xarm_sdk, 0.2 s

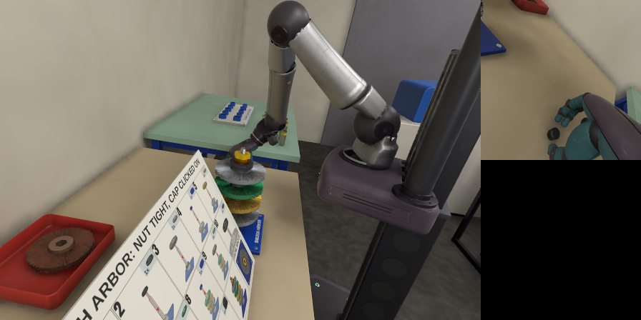R 451 15 25, 0 0 -100, 80 60 0, 35, tips 15 21 124, 24 71 125, 6 71 126, -10 40 66, -22 39 60. Base. Camera 61 796 478, 40 -82 -41, -87 -48 11
arm.set_servo_cartesian([451.1, 15.2, 24.9, -180.0, 0.0, 126.7])
arm.set_gripper_position(309)
arm.move_thumb(14.7, 21.2, 124.1)
arm.move_index(23.5, 71.2, 125.2)
arm.move_middle(6.4, 71.0, 125.5)
arm.move_ring(-10.2, 40.3, 65.8)
arm.move_little(-21.7, 39.5, 59.6)
base.move(0.0, 0.0, 0.0)

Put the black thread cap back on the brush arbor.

arm.set_servo_cartesian([450.9, 15.4, 15.4, -180.1, 0.1, 126.7])
arm.set_gripper_position(271)
arm.move_thumb(15.7, 27.2, 123.1)
arm.move_index(23.5, 68.2, 125.2)
arm.move_middle(6.4, 67.0, 124.5)
arm.move_little(-20.7, 39.5, 58.6)
base.move(0.0, -0.2, 0.0)
